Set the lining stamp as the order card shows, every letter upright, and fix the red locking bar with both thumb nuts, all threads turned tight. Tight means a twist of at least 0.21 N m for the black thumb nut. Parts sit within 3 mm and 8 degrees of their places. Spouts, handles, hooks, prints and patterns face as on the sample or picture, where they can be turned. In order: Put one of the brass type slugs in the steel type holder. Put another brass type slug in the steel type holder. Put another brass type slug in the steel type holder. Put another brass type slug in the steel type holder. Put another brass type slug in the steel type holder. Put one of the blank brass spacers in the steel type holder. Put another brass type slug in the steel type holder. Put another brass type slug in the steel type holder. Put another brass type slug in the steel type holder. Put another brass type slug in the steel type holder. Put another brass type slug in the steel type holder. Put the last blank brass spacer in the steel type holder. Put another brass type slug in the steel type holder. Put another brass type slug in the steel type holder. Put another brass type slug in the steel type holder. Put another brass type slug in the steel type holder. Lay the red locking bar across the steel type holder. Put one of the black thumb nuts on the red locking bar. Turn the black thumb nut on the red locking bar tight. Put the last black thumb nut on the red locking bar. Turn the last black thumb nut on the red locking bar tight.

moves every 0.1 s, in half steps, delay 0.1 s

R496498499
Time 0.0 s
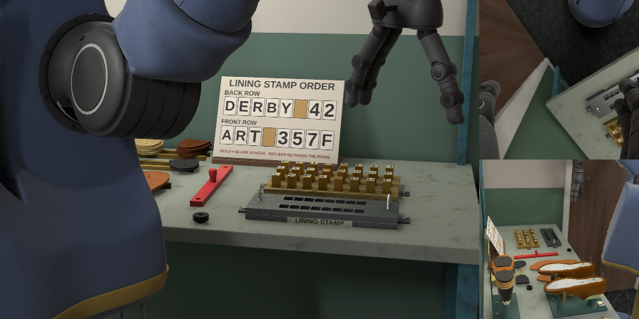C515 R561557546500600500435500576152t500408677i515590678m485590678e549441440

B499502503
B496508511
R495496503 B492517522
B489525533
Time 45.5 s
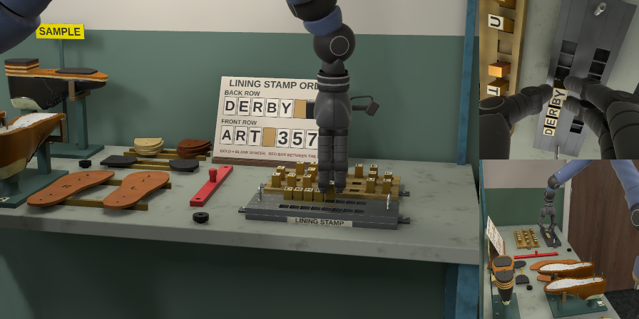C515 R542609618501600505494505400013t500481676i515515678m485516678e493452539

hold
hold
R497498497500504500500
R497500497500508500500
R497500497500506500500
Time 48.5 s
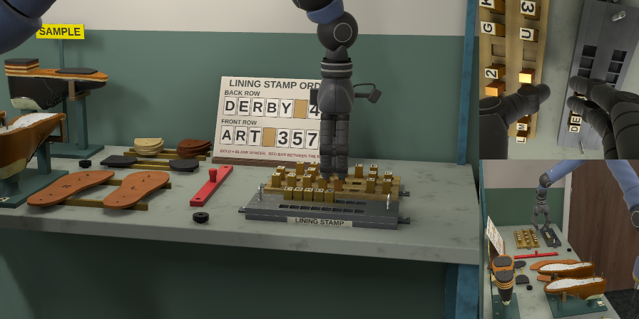C515 R546605632500600499485499401023t500477676i515522678m485522678e496455554

R510498547502504498500
R506504530502504498500
R501516513
R500526502
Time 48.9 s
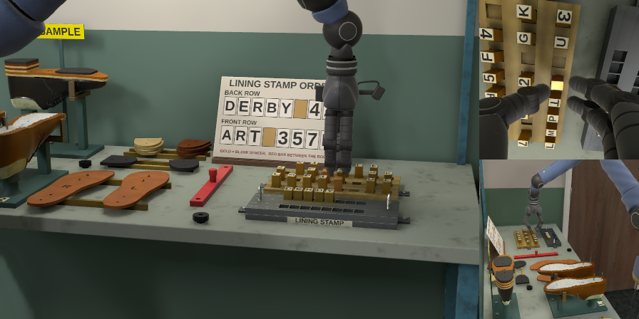C515 R549606641500600500483500402023t500477676i515522678m485522678e498459560

R498528498
R498520498
R498508498
hold
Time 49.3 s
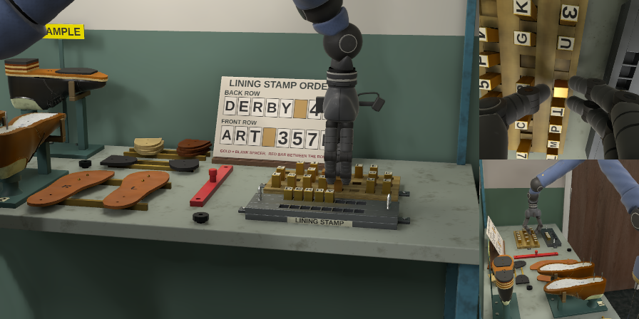C515 R549612642500600500483500401023t500477676i515522678m485522678e500461560

R497496497
hold
R498498500500498500500t500503500i500496500m500496500
R496498499500490500500t500504500m500495500
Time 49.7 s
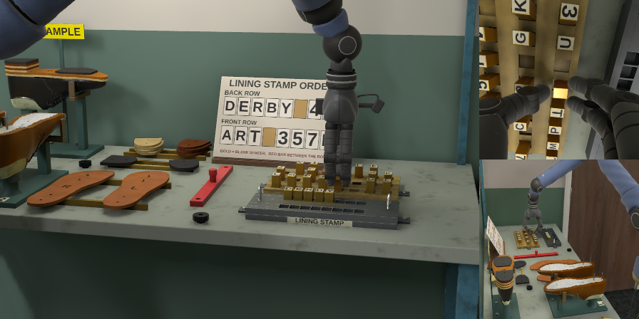C515 R549612641500600500483500401023t500477676i515522678m485522678e500462561

R497500497500482500500i500496500m500495500
R497498497500480500500t500504500i500495500m500495500
R497498497500480500500t500499500i500501500m500499500
Rt500502499i500499499m500498499
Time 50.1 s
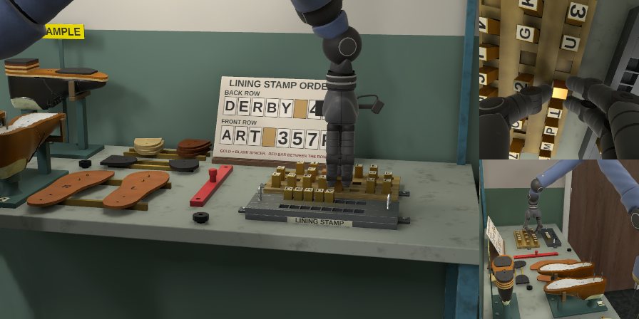C515 R549613641500600500496500400015t500480676i515517678m485517678e499460562

R498498500500496500500t500505498i500497498m500496498
Rt500506498
hold
hold
